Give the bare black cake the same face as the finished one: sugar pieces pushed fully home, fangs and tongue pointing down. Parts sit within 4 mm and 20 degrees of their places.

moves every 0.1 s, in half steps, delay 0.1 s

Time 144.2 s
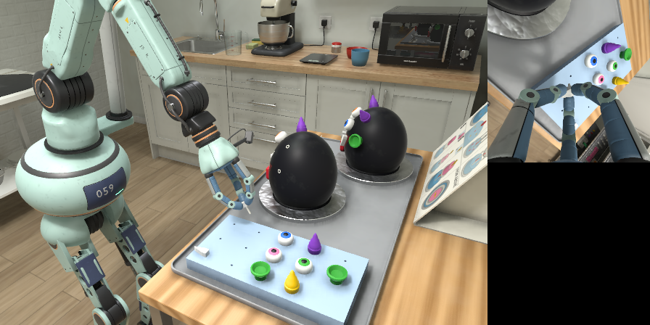C528 R498619428550580469494467406009t500488646i511506645m490506646e422500475

R508502592484494466500
R505502589484494466500t500523485i472485478m528482476
R504502588484494466500t500525483i470483475m531481473
R504500585485492464500t500527482i469482473m532480471
R504498579485492464500
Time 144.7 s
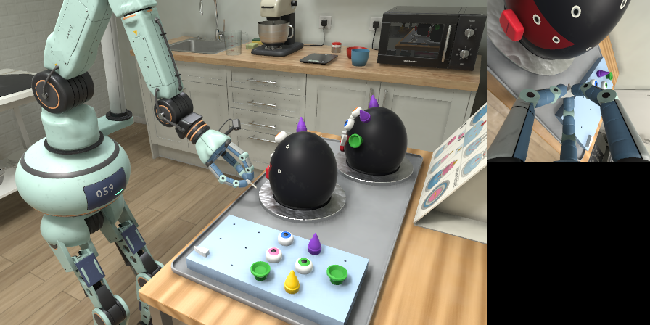C528 R499619452574555461485456411008t500489645i511507645m490506646e431503483

R504496574485492464500
R503496569487492466500
R500496555488492470500
R498494544489490471500
R501496527493492479500
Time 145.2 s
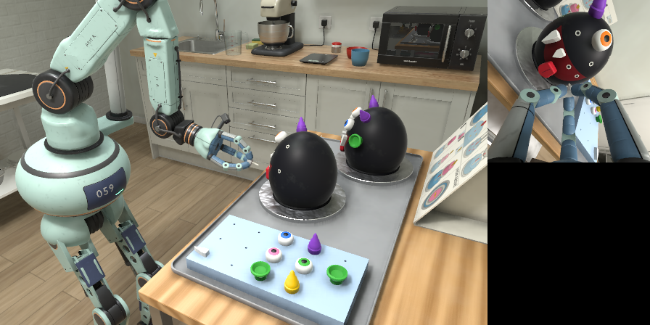C528 R500617470589526462478451416008t500489645i511506645m490506646e446516490

R504498513495494486500
R511500503t500524484i471484476m530481474
R517502495499500496500t500518489i477487484m524484482
hold
hold
